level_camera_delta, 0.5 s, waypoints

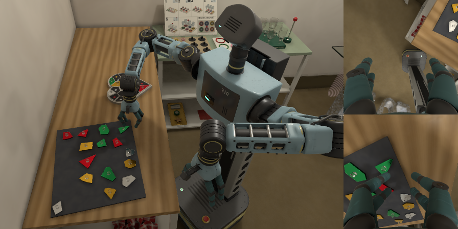R -163 918 877, -1 99 -14, 99 -1 -12, 41, tips 19 -29 131, 19 29 131, -19 28 131, -19 -29 131. L 122 710 426, 0 100 0, -58 0 81, 112, tips 19 66 131, 19 -66 131, -19 -66 131, -19 66 131. Base. Camera 995, 3 70 72, 100 -4 0

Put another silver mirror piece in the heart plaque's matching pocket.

R507505276506494500499i500500500m500500500r500500500 L501500499500500500500 B500500500
